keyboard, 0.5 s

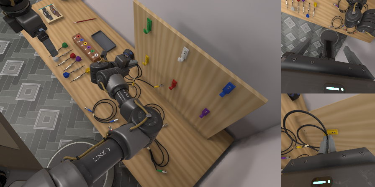R -26 698 510, 66 47 58, 35 -88 31, 5. L -308 426 392, 0 100 0, 73 0 -68, 110. Base. Camera 941, 0 90 44, 100 -1 0

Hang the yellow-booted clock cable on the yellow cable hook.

R> d16 f2 w15 i2 q4 l2
